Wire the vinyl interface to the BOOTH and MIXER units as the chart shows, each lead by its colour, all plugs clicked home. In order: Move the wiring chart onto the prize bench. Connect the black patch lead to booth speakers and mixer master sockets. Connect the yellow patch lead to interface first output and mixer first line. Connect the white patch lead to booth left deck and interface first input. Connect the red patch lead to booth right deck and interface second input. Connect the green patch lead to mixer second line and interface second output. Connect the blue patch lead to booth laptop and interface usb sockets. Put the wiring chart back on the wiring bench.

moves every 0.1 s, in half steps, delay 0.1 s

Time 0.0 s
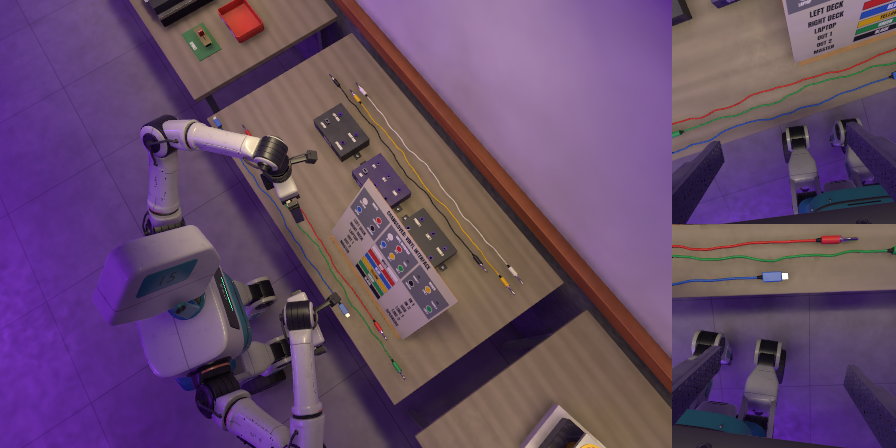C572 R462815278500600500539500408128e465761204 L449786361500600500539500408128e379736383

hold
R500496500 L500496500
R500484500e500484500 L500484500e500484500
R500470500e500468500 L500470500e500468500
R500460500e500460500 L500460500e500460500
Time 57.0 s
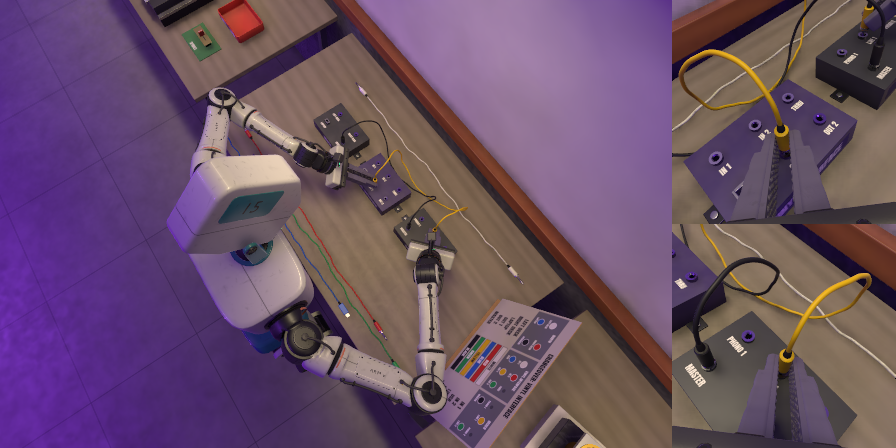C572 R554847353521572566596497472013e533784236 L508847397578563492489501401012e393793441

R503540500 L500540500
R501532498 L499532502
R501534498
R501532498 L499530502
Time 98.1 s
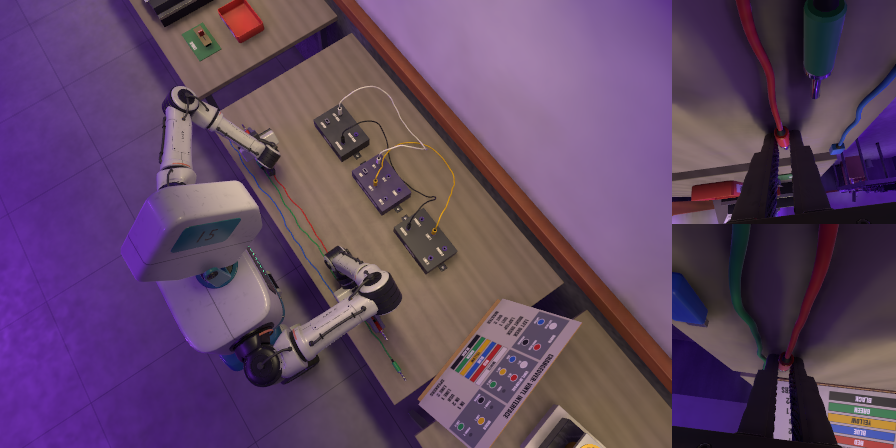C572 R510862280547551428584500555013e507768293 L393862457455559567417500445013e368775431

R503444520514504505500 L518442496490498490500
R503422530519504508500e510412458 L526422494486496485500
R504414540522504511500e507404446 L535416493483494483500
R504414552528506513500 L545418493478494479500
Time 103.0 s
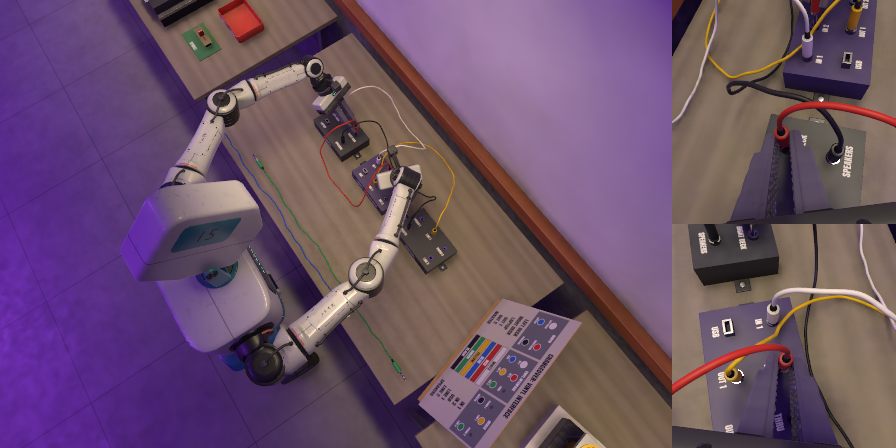C572 R520844404488587547597501523013e499776303 L493844446548581465441500419013e399778428

R500524500501500498500 L500524500
R500530500 L500530500502500501500
R500534500 L500536500
R500536500 L500536500
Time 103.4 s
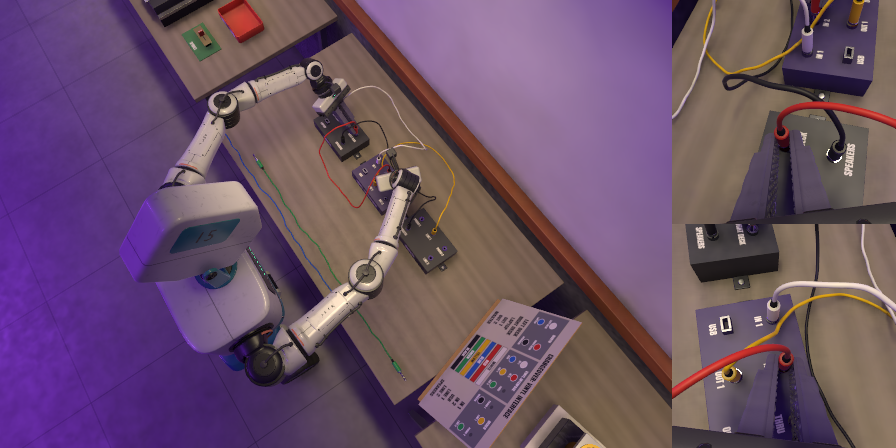C572 R520847404489587548597500523013e499778303 L492847446548580465441500419013e400779428

R500544500 L500544500
R500540500 L500540500
R500534500 L500534500
hold
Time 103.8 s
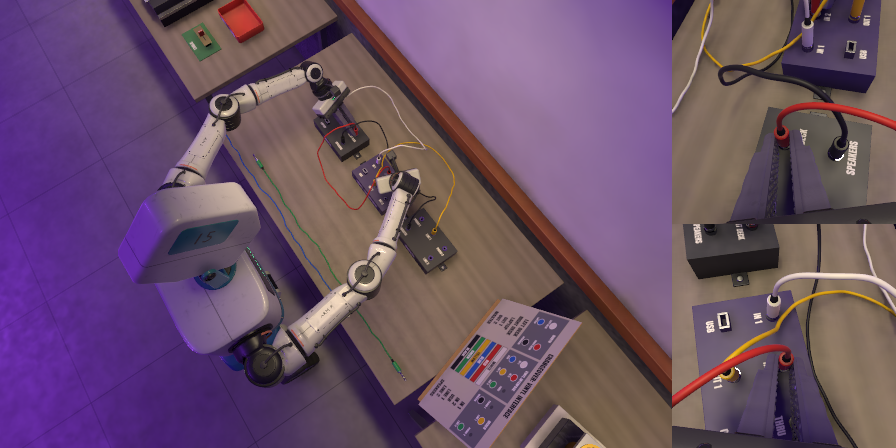C572 R520849404489586549597499523013e499780303 L492850446549580465441501419013e400781427

R500532500 L500532500
R500520500 L500520500
R500508500e499490504 L500508500
R500504500 L500504500
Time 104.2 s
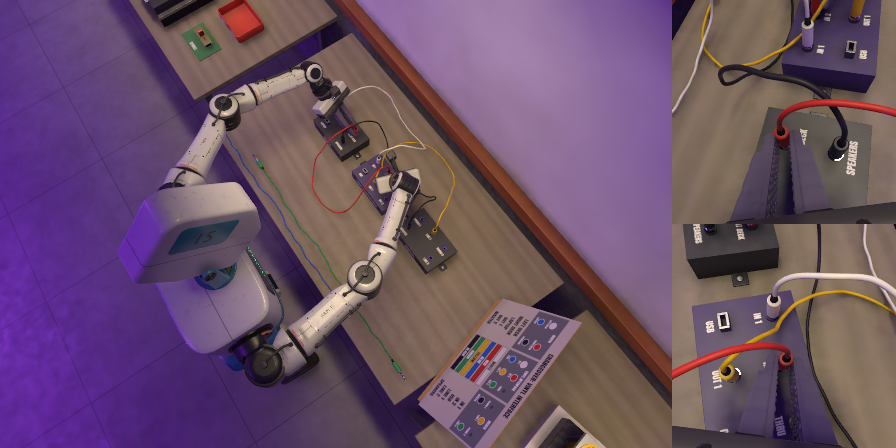C572 R520849404489587549597500523013e499780303 L492850446549580465441501419013e400781427

hold
hold
R498502499500500500515 L500502500502500501515
L500500500
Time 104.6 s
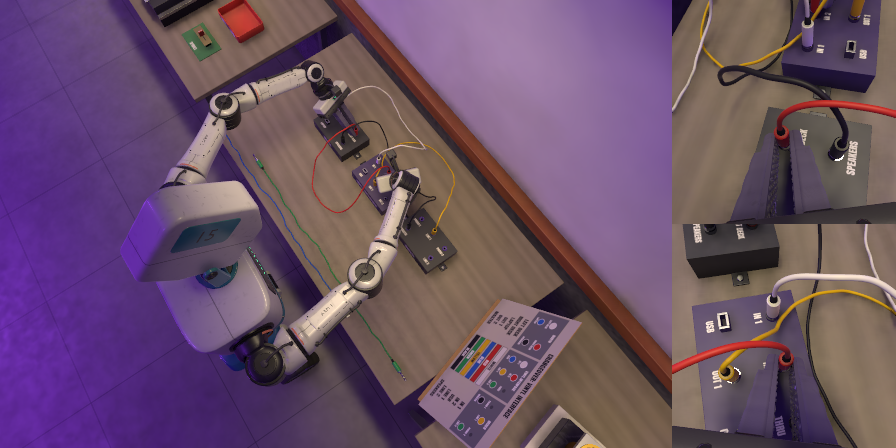C572 R520849404489587548597500523013e499779303 L493850446548581465441500419013e400781427

R500500500
hold
hold
hold
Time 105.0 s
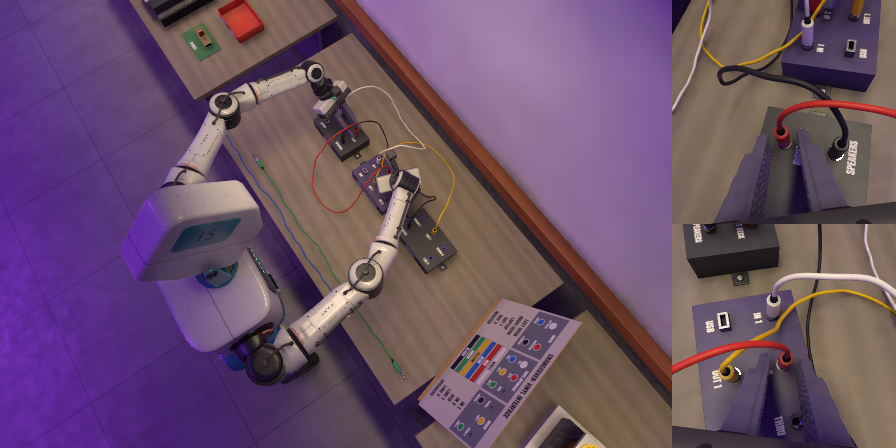C572 R520849404489587548597500523028e499778303 L492850446547581466441500419028e400780427

hold
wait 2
R502476487497500500500 L489476505
R505450469496498499500 L479452509500500503500
R508436447492498497500 L467438508505502506500e467456511
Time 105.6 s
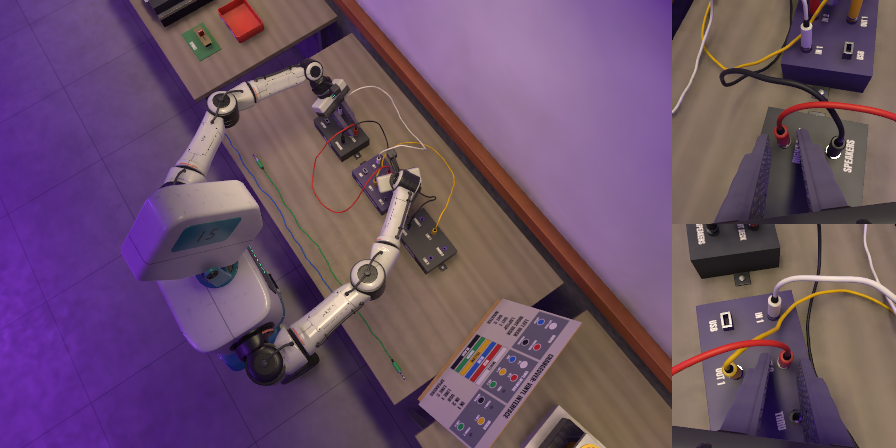C572 R521846402488588547597500524028e500777302 L491846447547581466441500419028e398779428

R508436430489496495500 L459438502510504510500
R509440415485496494500e536438440 L452442498512504514500
R509448408482496494500e526436443 L450448494514504515500
R511456402479494492500 L450456491516506516500
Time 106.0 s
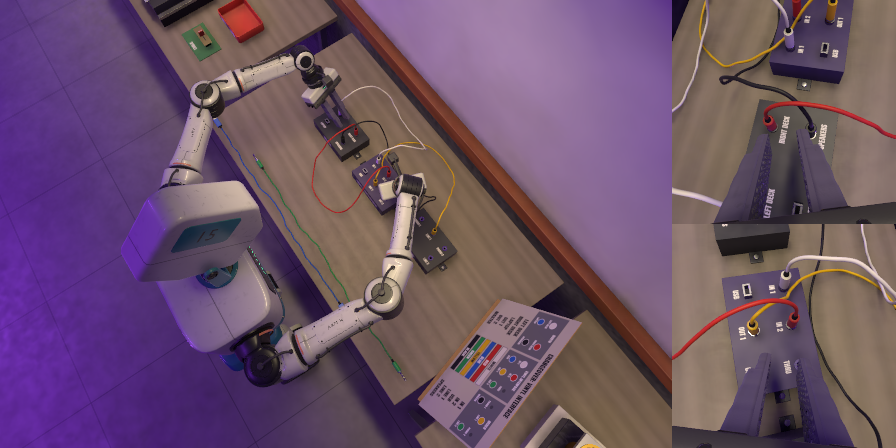C572 R523832386492592539597498526028e509764289 L482832447540587472439502421028e390770430

R510462397477492491500 L452462488517506517500
R510466394476492493500 L452466485519506518500
R510472394476494493500e507458446 L450470484518506520500
R509478391475494490500e504458446 L449476486518506520500
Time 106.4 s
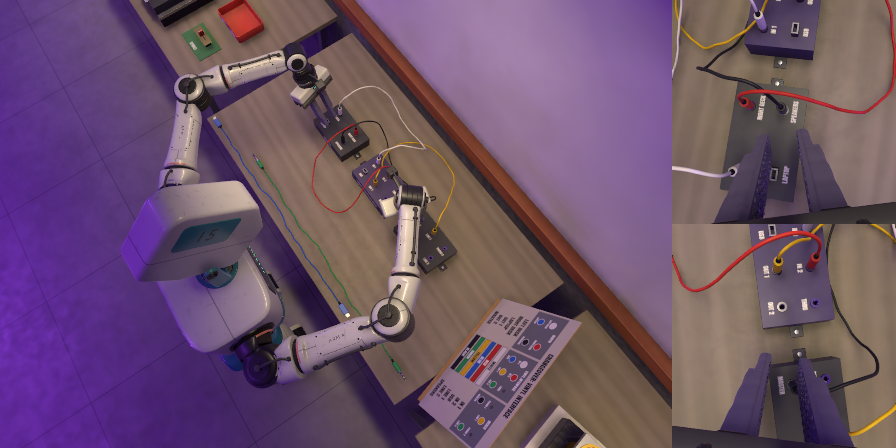C572 R525823363497597523595496531028e513753275 L471824444527595483435505424028e382763431

R508480390475494490508e502464445 L447482484519506521509
R508486390476494493500e501472447 L446486483519506518500
R506492389476494493500e500476446 L444490482519508518500
R504498387474494491500e498480444 L441496482518506520500
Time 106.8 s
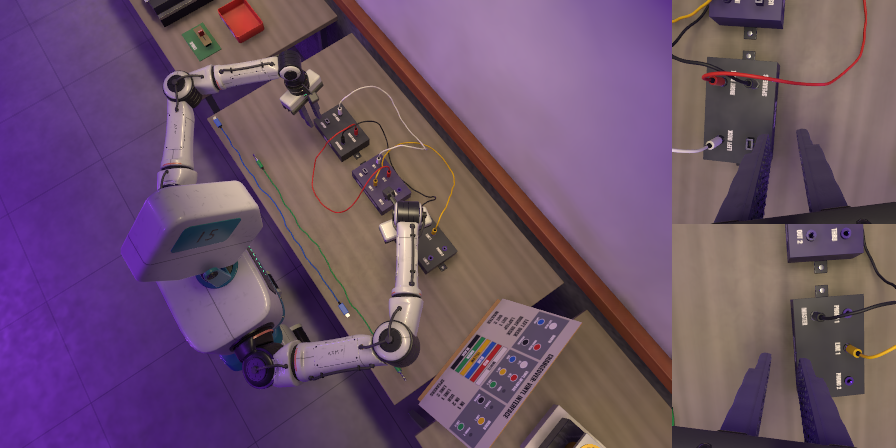C572 R526820339504600506593494536036e514745262 L458820440512599497431507428035e377758431

R504502387474494491500e497484446 L441500482516506519500
R503506389477494491500e495488445 L440506481516506519500
R500510390477494491500 L440510481517506517500
R498514390477494491500 L440516481517506517500
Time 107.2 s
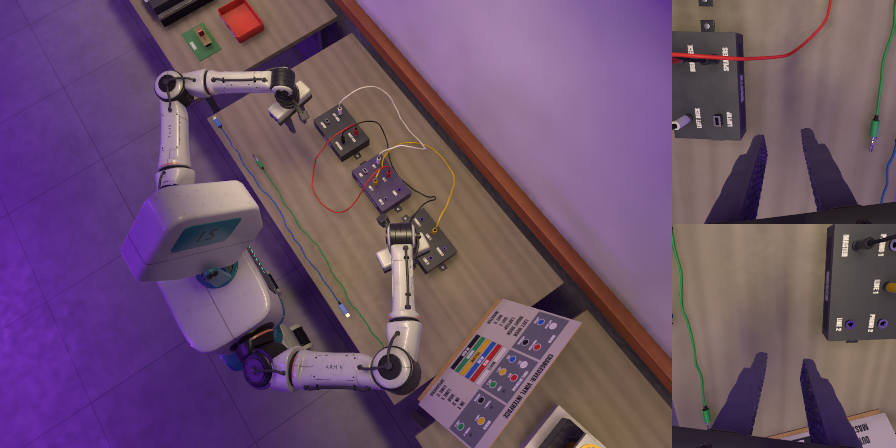C572 R527820317510599492591494541036e513741249 L447820437500600509427506432037e372757430

R499518391479494492500 L438518483516504519500
R498522393477494494500e492504445 L437522482516504519500
R497524394477494494500e490504449 L438526480516506516500
R497528394479496492500e489510450 L437530482516506516500
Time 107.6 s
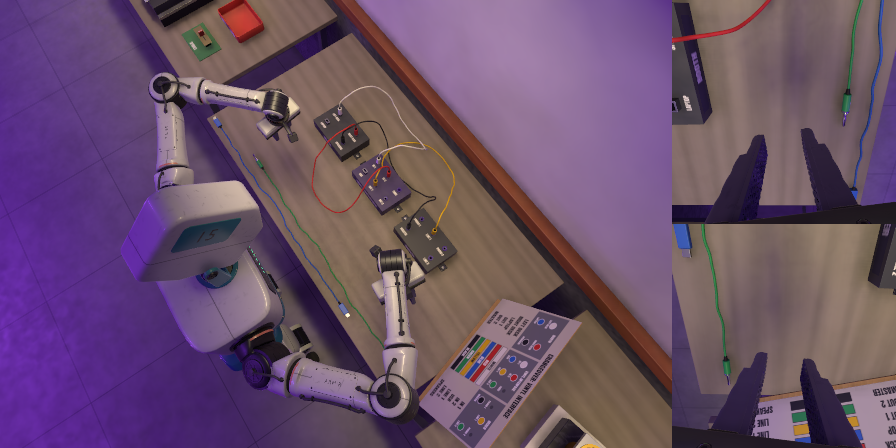C572 R526824290518595475588495547036e512742235 L431825432486596525423506436037e367758430

R496532396480496490500 L438532483516504519500e493502500
R493538399477494491500 L441538482516504519500
R494544405477494491500e499544460 L443542484517506517500
R495550415477496491500e503550468 L446552483517506517500
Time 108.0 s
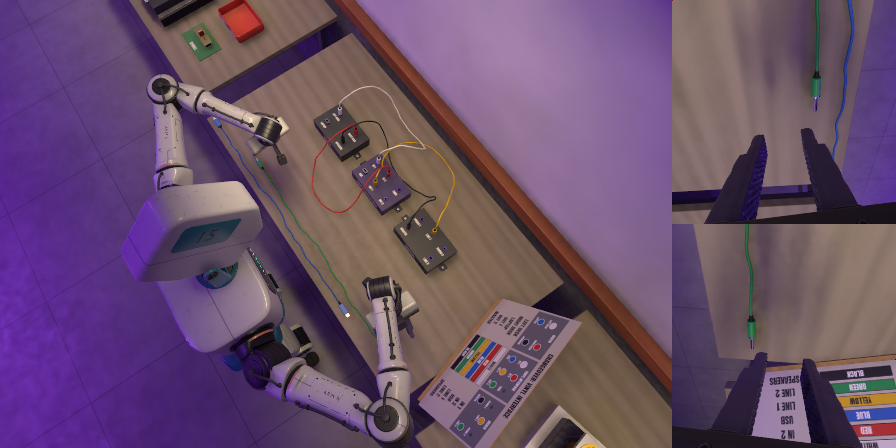C572 R525832267526588461586497551036e510746224 L417833428476589537420504440037e365760430

R495554425479496492500e504546478 L452554485517504517500
R495556442481494492500e507546490 L464556489514504515500
R493554458485496494500 L474554491511504513500
R494548474488498496500 L482550494507502510500
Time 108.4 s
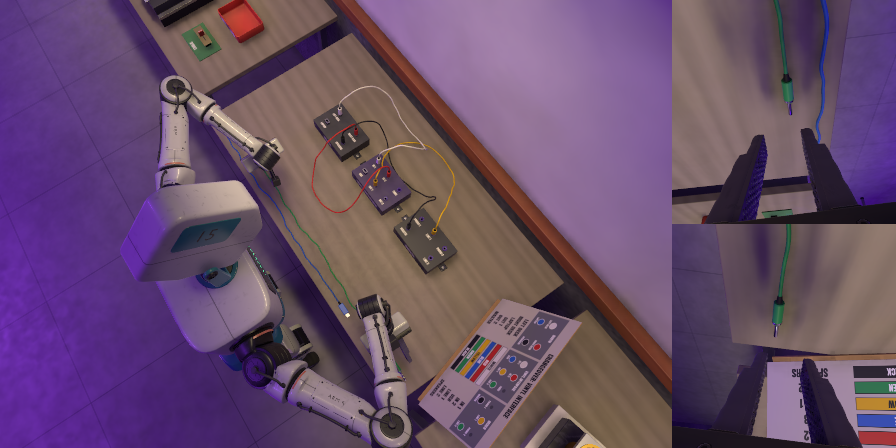C572 R524844252533580450584499555036e510757218 L408845426467581549418501443037e370763431

R497540488491498496500 L488542496507502507500
R498524496e507520510 L494524498
hold
R498500499
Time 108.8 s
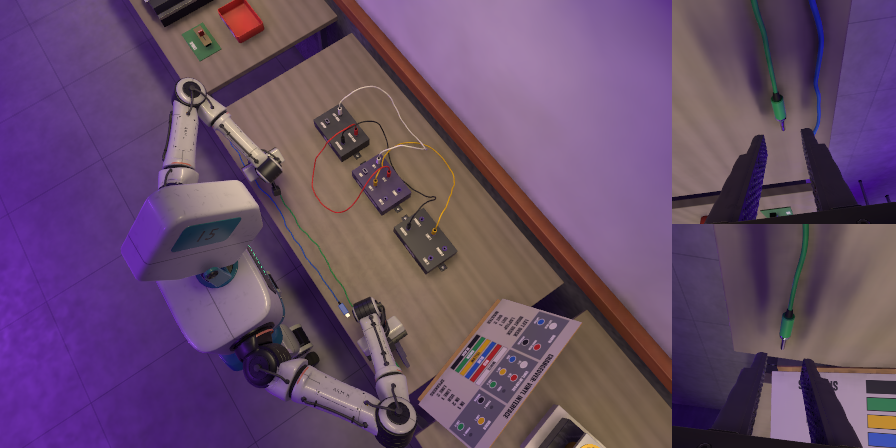C572 R523851250536576446583500556036e513762222 L406852425464577553417500444037e377767431

hold
hold
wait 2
L502500501
hold
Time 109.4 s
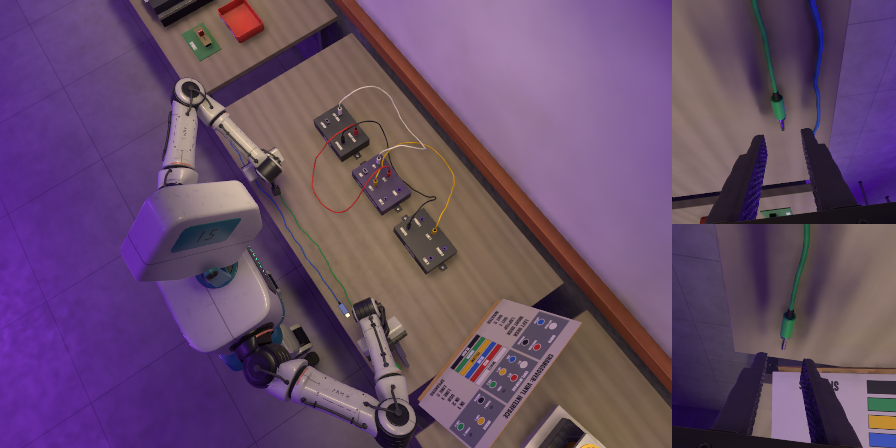C572 R523851249536576446583500555036e513762222 L406852425464577553417500444037e377767431

hold
hold
R500512500500500500487 L500510500502500501486
R499524502 L499522502
R498532503e506522509 L499528502
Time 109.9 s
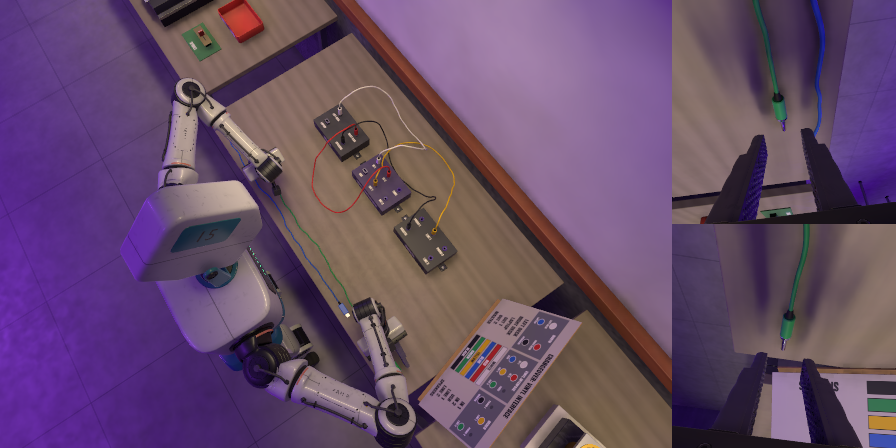C572 R523852249536576446583500555036e513763222 L406853425464577553417500444037e378768431

R496532502e504530505 L499528502
R497528500e503522500 L500526500
R499524502 L500524500
R499522502 L500522500
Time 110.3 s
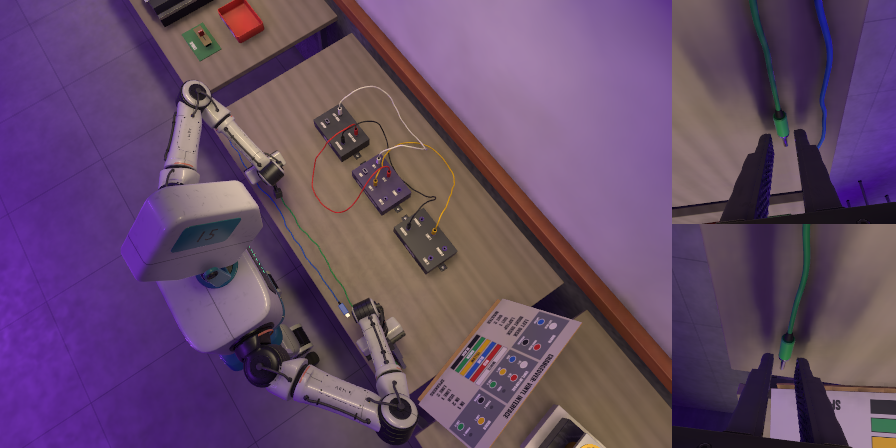C572 R523859250536576446583500555023e514768224 L406859425464576553417500444023e380770431

R500518500 L502516501
R500510500 L500508500
hold
hold
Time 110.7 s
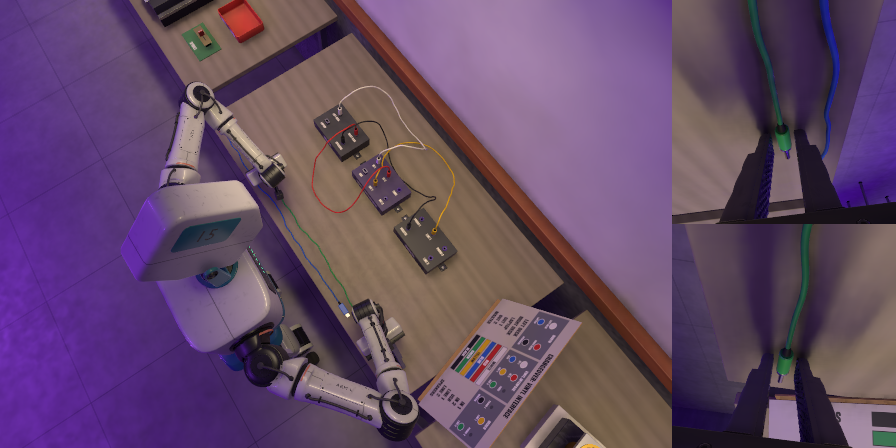C572 R523863250536576446583500555023e515770226 L406863426464576553417500444023e381772431

R500502500502500501477 L500500500500500500478
hold
hold
hold
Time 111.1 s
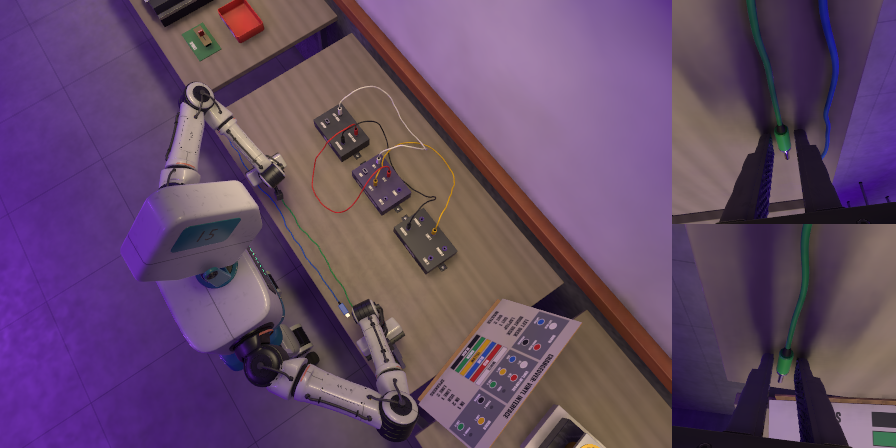C572 R523863250536576446583500555023e514770225 L406863426464576553417500444023e381772431

hold
hold
hold
hold
R503474507506502502500 L510474497497496493500
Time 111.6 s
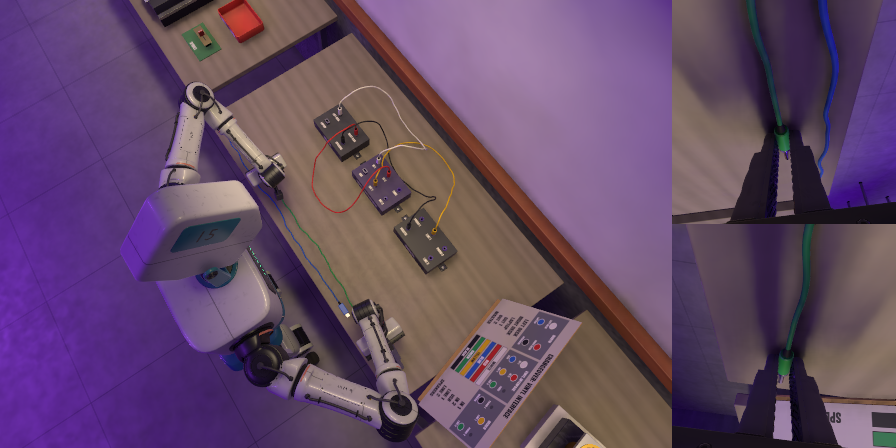C572 R522863250536577446583500555013e514770225 L406863426464576553417500444012e381772431

R503446517513506502500 L519444494495492487500
R504426525520510502500 L527426490491488481500
R507418532525510503500 L537420487490486476500
R508422537526512504500 L543422484490484473500
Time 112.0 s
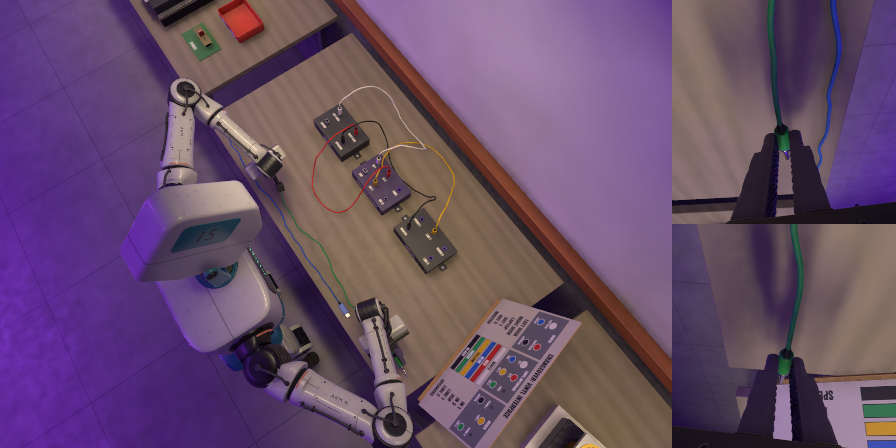C572 R523850254532583455586495551013e511765218 L411850424470583547421507438012e374767431

R509430539528512505500 L547428482490482473500e476470495
R512438541529512504500 L550438482490482473500
R512446541529514504500 L551446480488482472500
R512454541528514505500 L552454478488482472500
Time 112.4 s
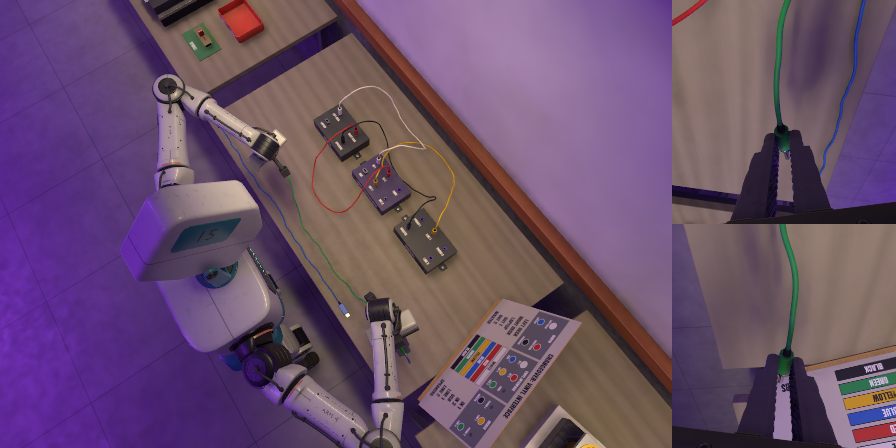C572 R526835263525593472591488540013e505761209 L421834420484592537433517428012e368761430

R512458541531512505500 L554458480488482472500
R512462541531512505500 L555464478489482470500
R514466539529512504500 L556466476489482470500
R514470542529512504500 L558470478488484472500
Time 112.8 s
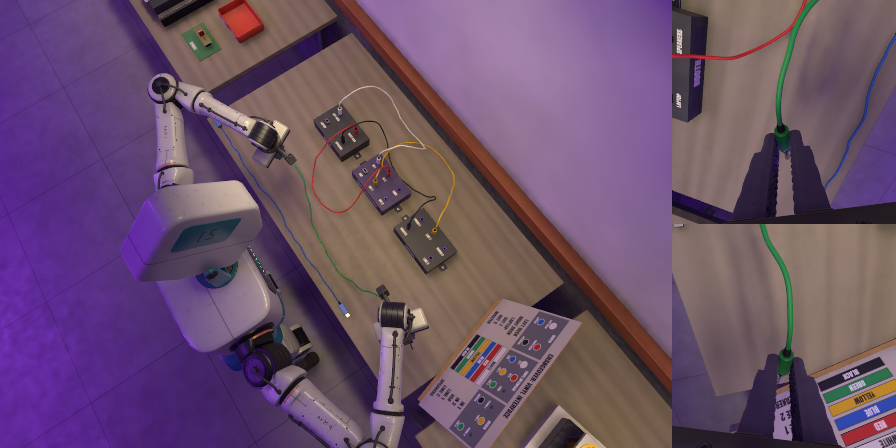C572 R528825272519598492595484528013e502760204 L433825415500596527449524417012e366759430

R514472542531514505500 L558472478488484472500
R516474543531514505500 L559474476488482469500
R515476545529512504500 L562476475488482469500e501490498
R515478548529512504500e493498493 L566478476489484470500
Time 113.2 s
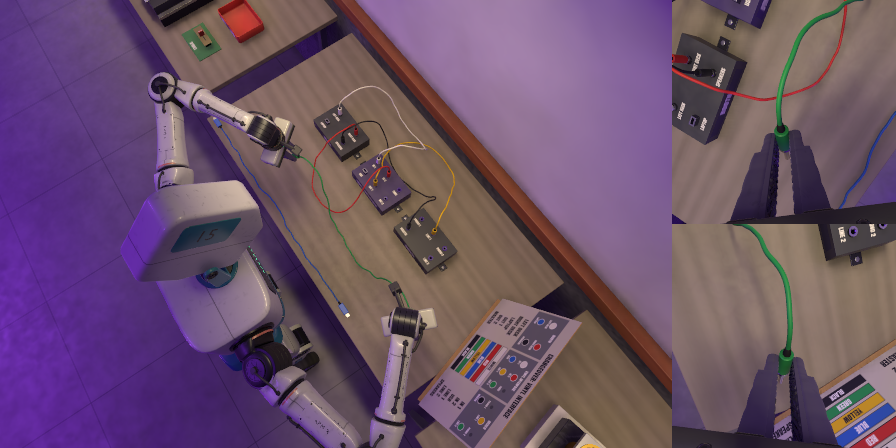C572 R532819282516598513597482514013e500761202 L447819409519596520466525409012e367758430

R518480550531512505500 L569478476489484470500
R520480551531512505500 L571480472488482469500
R520484554531512505500 L574484472487482471500
R521488557530514502500 L578488470488484472500
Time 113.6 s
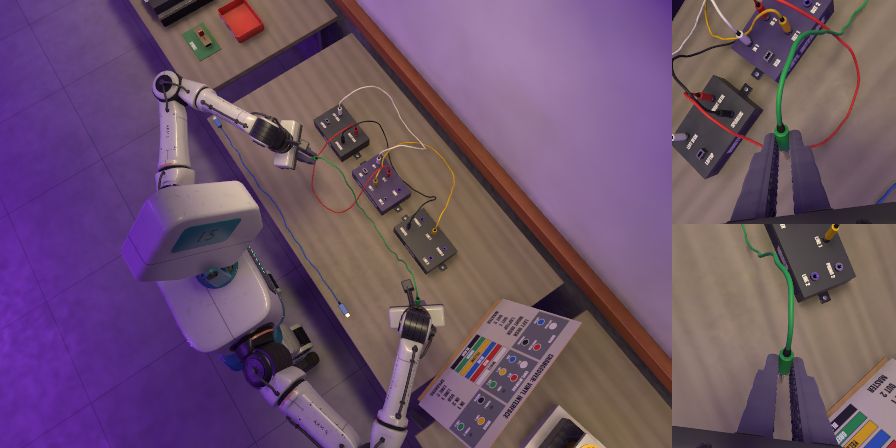C572 R535815293514593533599484501013e499761201 L462815404537591516485523404012e371756430

R523492561530514502500 L584490469489484470500
R525496567531512505500 L589496468489482470500
R528502571531512505500 L595502467489482470500e563506498
R528510571529512504500 L599510465489484470500e572508492
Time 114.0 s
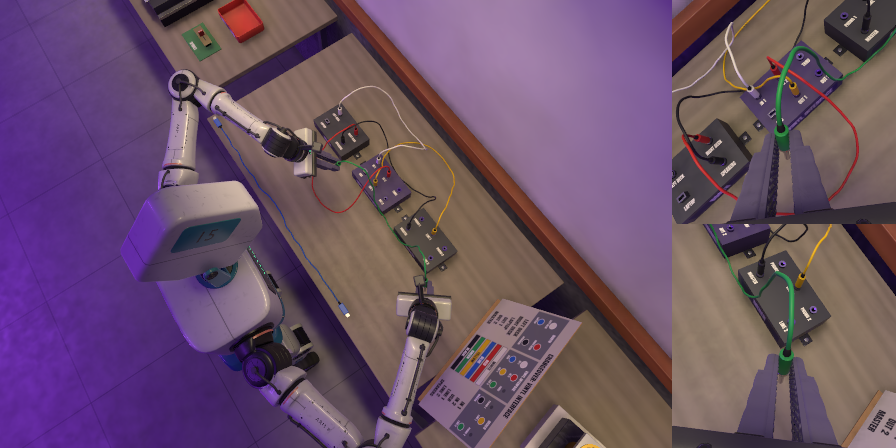C572 R541813308516584552599489487013e501762203 L482813396554583514502516401012e381756430

R528516571528512503500 L599518465490486473500e577516489
R527528569528510503500 L596528466491486474500
R527538566525510503500 L591538469491486474500
R522552555520508502500e521514530 L577550474494488478500
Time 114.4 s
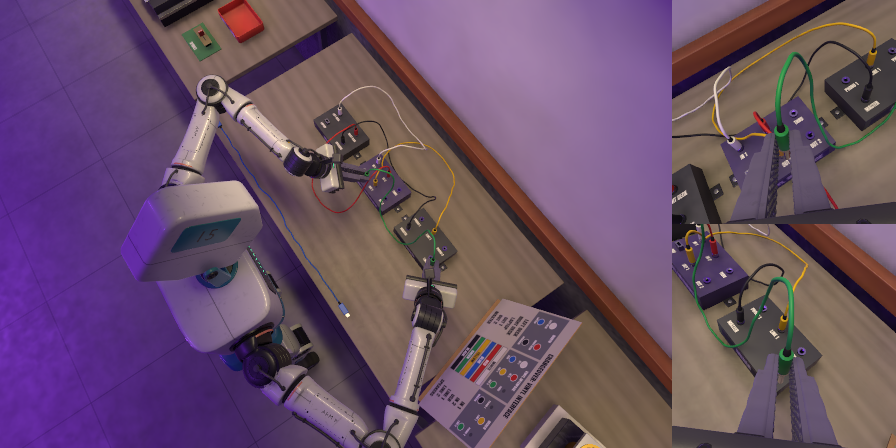C572 R547818323518572567597496478013e505763208 L503818389568572516516506402012e399760428

R517562544516508502500e519518528 L561560480494492484500
R512564531512506501500e516518526 L542564486497494488500
R506564519507502500500 L526564491499496492500
R501554508 L512556497499498494500
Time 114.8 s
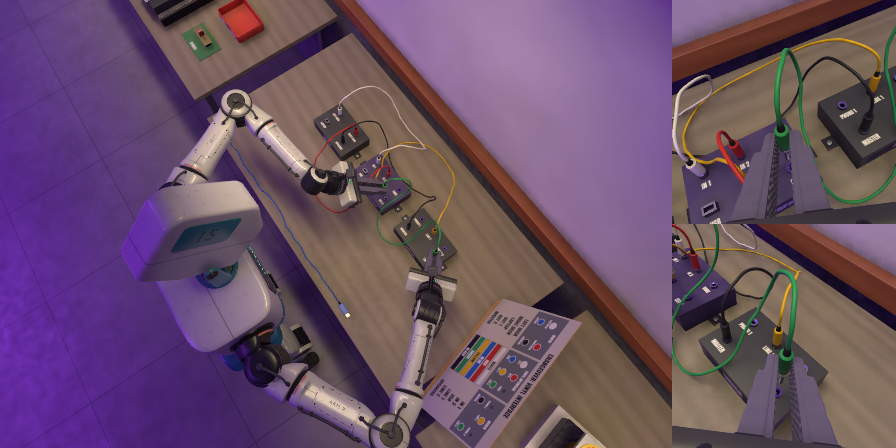C572 R551831332521564574596500472013e510767215 L516831384574565518523500403012e411771424

R500544503501502498500 L504544498
R499526502 L500524500
R500508500500500500500
hold
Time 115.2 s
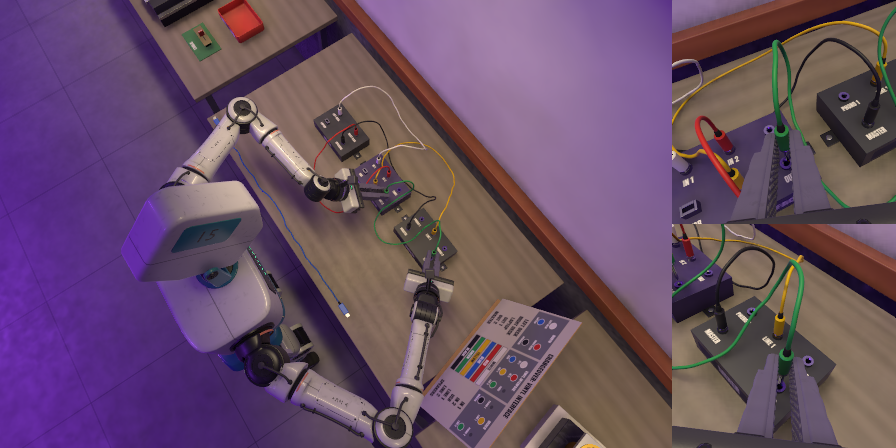C572 R551839333522563574596500472013e511770217 L517839384575563518523499403012e413779422

hold
R498504499 L499506504e500496500
R498508499501500498500 L499510504
R498512499 L500512503
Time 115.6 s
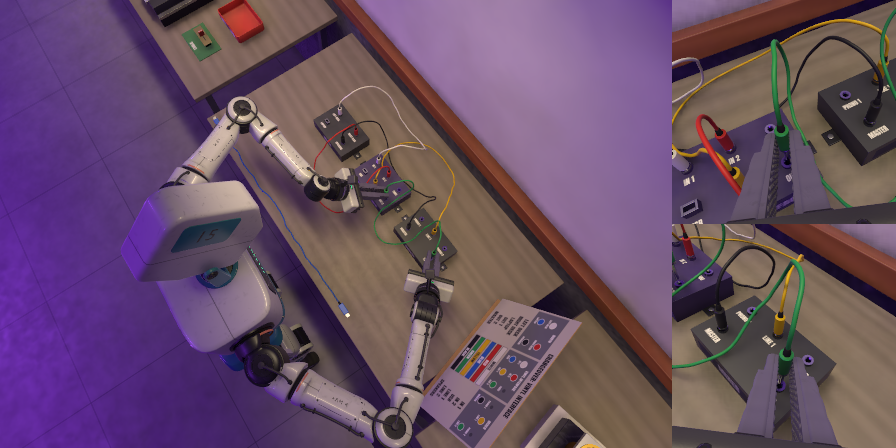C572 R551840333522563574596500472013e511770217 L517840385575563518523499403012e413778422

R500512500 L499512502
R500512500 L500512500
R500510500 L500512500
R500508500 L500510500
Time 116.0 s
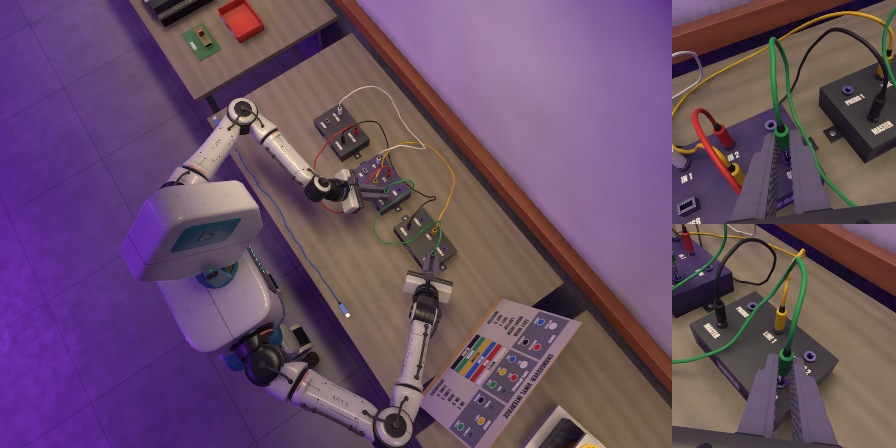C572 R551842333522563575596500472013e511771218 L517842385575563518523499403012e413780422

R500508500 L500508500
hold
R500502500
hold
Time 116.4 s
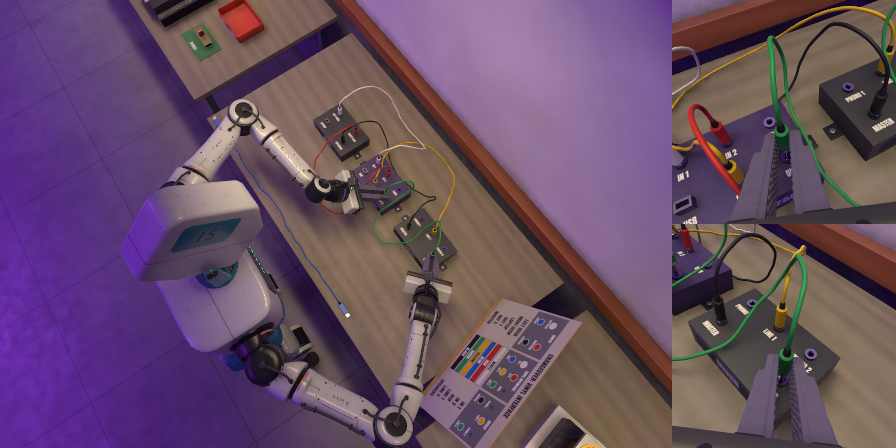C572 R551844333522563575596500472013e511772218 L517844385575563518523499403012e413781422

hold
R500512500498500499500 L500510500502500501500
R500524500 L500522500
R501530498 L499532502
R501536498 L499538502
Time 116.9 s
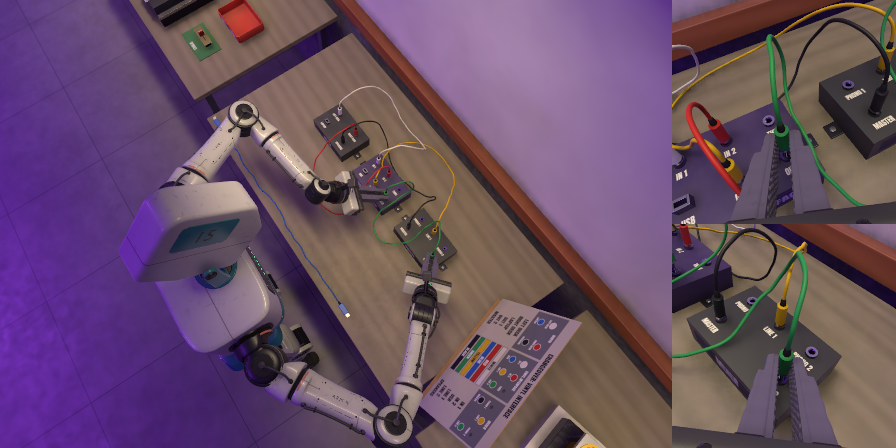C572 R551845333523563575596499472013e512773219 L517845385576563518523500403012e413782422

R501536498 L499536502
R501544498 L499544502e506510495
R501548498 L499544502e506510495
R500536497 L499534502
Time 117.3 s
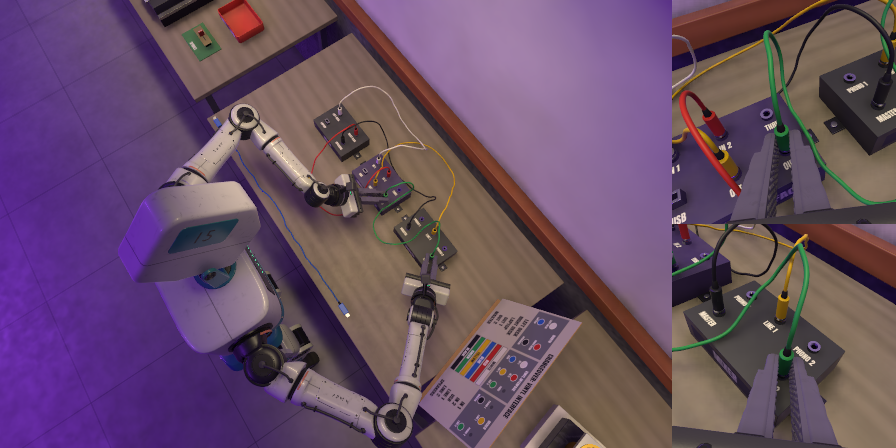C572 R551849333523561576596498472013e512775219 L517849385577561519523500403012e413785421

R500534497 L499534502
R500532497 L499532502
R500520497 L499520502
R500508497 L499508502
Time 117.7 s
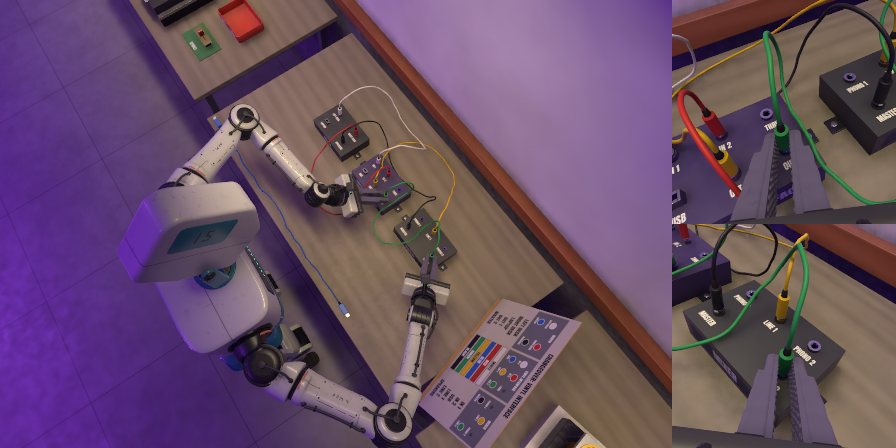C572 R551849334523561576596498472013e512775220 L517849385577561519523500403012e413785421

R500506497 L499506502
hold
R500504497
hold
R500504497497500500514 L497504500500498503515
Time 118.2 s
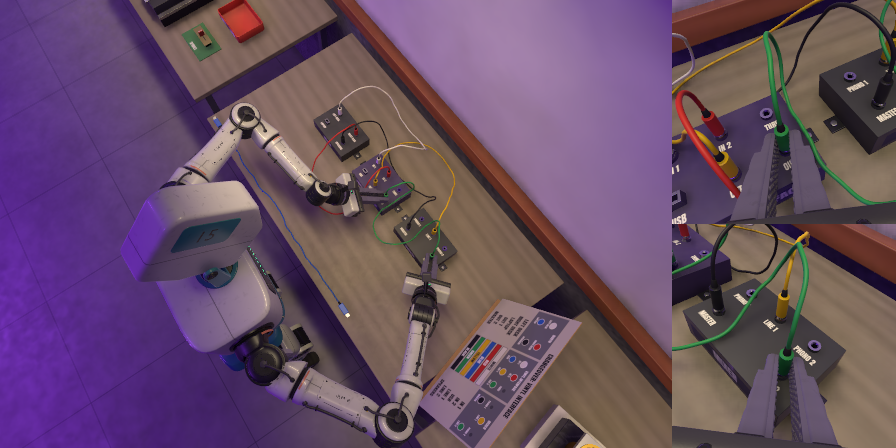C572 R551849334523562575596499472013e512775220 L517849385576563518523500403012e413784421

L499504502
R500502497 L499502502
L499502502499500502500
R502498501
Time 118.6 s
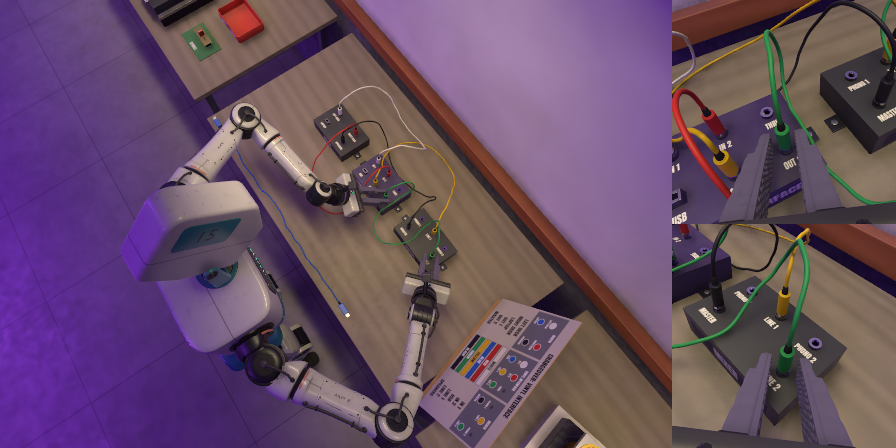C572 R551850333522563574596499472027e512775220 L517849385575563519524500403023e413784421

R502498501
hold
hold
hold
R494478488497500500500 L480478500500500503500
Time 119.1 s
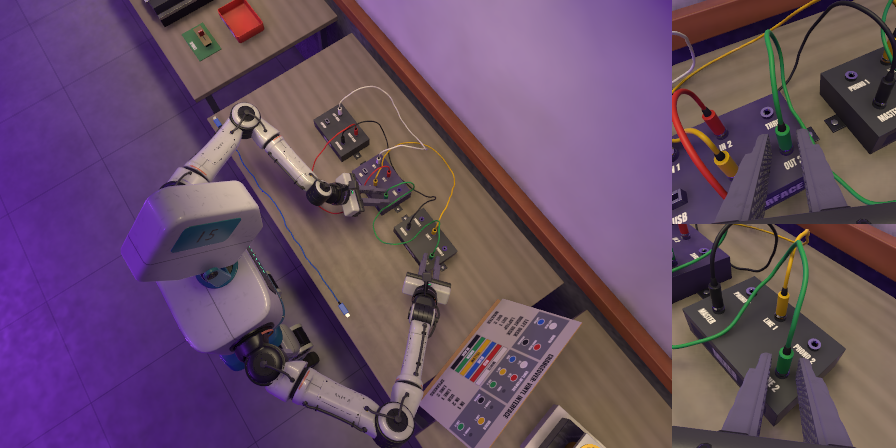C572 R551849333522563574596499472027e512774220 L517849385575564518524500403027e413784421

R484454474494498501500 L459454505503502507500e477458518
R476442468491496499500 L440442516503504512500e457438529
R469444471485494497500 L426444528503506520500
R466448476478490496500 L419450541504508525500
